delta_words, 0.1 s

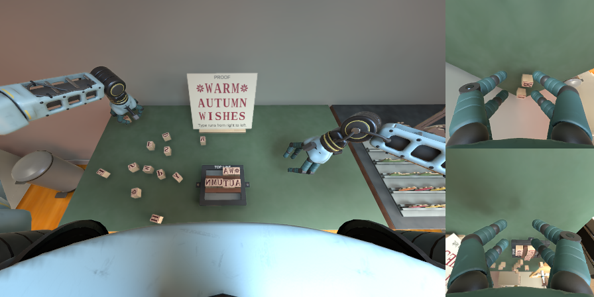R 255 495 223, -39 92 -2, 7 0 -100, 38, tips 19 -27 131, 19 27 131, -19 28 131, -19 -28 131. L -409 498 456, -28 93 26, -69 -1 -72, 39, tips 19 28 131, 19 -28 131, -19 -27 131, -19 27 131. Base. Head 0 60. Camera 587, 0 87 50, 100 0 0

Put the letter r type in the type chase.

R right 0 open 1t500500500i500500500m500499500r500501500 L left 61 down 8 away 37 tipaway 1 cw 7 close 1t500500500i500500500m500501500r500500500 B500500500 E501500
